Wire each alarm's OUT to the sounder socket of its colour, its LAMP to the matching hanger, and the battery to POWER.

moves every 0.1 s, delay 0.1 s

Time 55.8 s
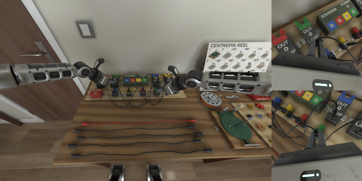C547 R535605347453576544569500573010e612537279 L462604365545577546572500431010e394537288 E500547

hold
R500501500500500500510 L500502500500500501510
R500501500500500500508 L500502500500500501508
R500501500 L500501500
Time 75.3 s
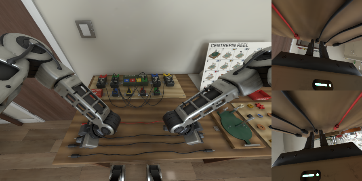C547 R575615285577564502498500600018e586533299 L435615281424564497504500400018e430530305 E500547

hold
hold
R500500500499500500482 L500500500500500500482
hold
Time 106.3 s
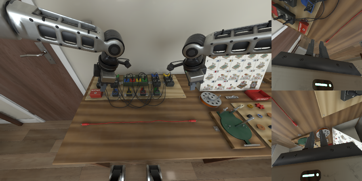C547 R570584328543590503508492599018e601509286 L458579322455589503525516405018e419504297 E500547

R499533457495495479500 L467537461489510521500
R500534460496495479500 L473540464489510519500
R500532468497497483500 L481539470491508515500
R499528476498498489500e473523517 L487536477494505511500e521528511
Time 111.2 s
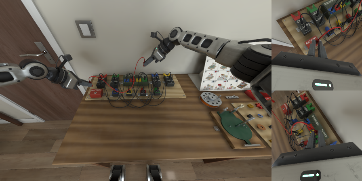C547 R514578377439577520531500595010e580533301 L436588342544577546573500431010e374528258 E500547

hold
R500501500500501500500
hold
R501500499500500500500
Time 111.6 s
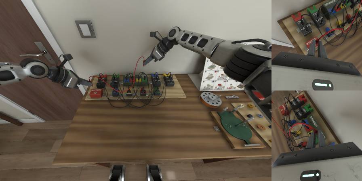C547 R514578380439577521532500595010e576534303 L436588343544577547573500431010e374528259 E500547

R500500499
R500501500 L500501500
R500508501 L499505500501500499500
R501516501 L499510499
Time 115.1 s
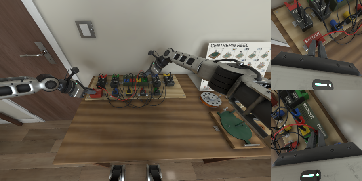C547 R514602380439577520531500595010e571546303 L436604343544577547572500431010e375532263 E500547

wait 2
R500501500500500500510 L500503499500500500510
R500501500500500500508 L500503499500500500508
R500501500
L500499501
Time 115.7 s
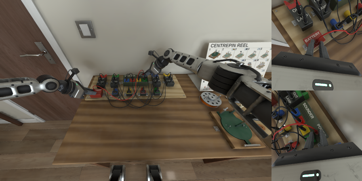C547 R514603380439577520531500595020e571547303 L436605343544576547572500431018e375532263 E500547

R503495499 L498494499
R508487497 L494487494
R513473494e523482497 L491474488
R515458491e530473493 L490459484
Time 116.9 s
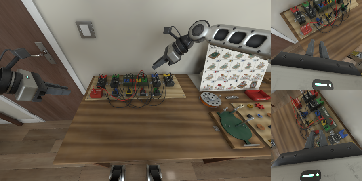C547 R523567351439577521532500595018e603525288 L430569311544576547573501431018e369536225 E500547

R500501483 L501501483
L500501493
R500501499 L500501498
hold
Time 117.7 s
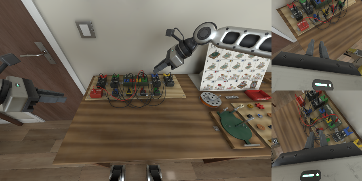C547 R524567345439577520532500595018e608524283 L431570304544576547572500431018e371540217 E500547

hold
hold
hold
hold
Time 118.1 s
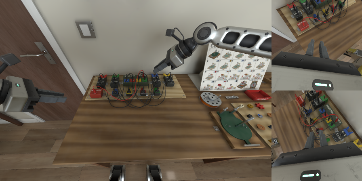C547 R524567345439577520532500595018e608524283 L431570304544576547572500431018e371540217 E500547

done
